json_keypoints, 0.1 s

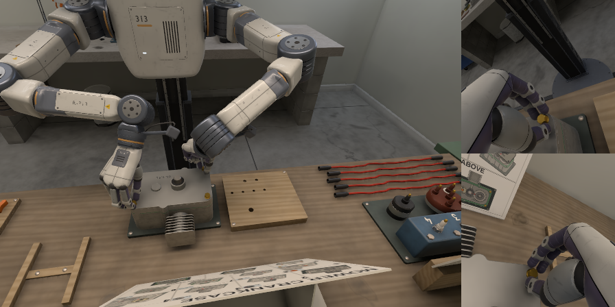R 559 -85 118, 5 -2 -100, 91 -42 6, 11, tips 15 35 124, 23 61 126, 6 61 125, -10 41 62, -22 40 56. L 461 103 118, -5 -1 -100, 96 26 -5, 11, tips 15 -35 124, 23 -60 125, 6 -61 125, -10 -42 62, -22 -39 56. Base. Camera 991 80 604, -76 14 -63, 16 99 3
{"right": {"points": [553.4, -81.7, 237.4, 545.3, -78.1, 116.8, 573.3, -91.2, 118.5], "thumb": [15.2, 34.7, 123.9], "index": [23.4, 60.8, 125.6], "middle": [6.3, 60.7, 124.9], "ring": [-9.8, 41.3, 62.1], "little": [-22.0, 40.0, 56.3]}, "left": {"points": [466.4, 105.0, 237.5, 475.6, 107.5, 116.9, 445.8, 99.3, 118.4], "thumb": [15.2, -34.5, 124.1], "index": [23.4, -60.5, 125.3], "middle": [6.0, -60.5, 125.1], "ring": [-9.6, -41.5, 62.0], "little": [-21.6, -39.2, 55.6]}, "base": [0.0, 0.0, 0.000]}

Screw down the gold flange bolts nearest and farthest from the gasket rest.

{"right": {"points": [553.7, -81.4, 238.5, 542.6, -77.1, 117.7, 576.8, -91.2, 119.7], "thumb": [14.9, 30.9, 124.2], "index": [23.3, 62.7, 125.7], "middle": [6.6, 62.8, 125.1], "ring": [-9.8, 41.0, 65.6], "little": [-21.2, 39.7, 59.1]}, "left": {"points": [467.3, 105.0, 238.6, 479.0, 108.6, 117.8, 444.4, 97.6, 119.6], "thumb": [15.0, -31.3, 124.8], "index": [23.5, -62.8, 125.3], "middle": [6.1, -62.5, 125.4], "ring": [-9.6, -40.4, 66.0], "little": [-21.1, -38.8, 59.0]}, "base": [0.0, 0.1, 0.000]}
